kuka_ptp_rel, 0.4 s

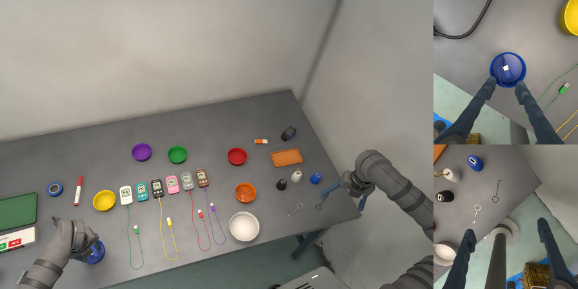R joints 68 71 -56 116 138 -132 -64, 435 -385 193, 0 0 -100, -42 -91 0, 124. L joints 105 97 -115 118 -130 96 29, 361 533 83, 7 6 -100, 59 -81 -1, 40. Camera 19 162 1227, 56 -9 -83, -10 -99 4

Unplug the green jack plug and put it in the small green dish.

L: PTP_REL {A1 -1.35, A2 2.11, A3 1.90, A4 4.71, A5 -4.29, A6 -0.23, A7 -5.12}
L: GRIP(93.1)
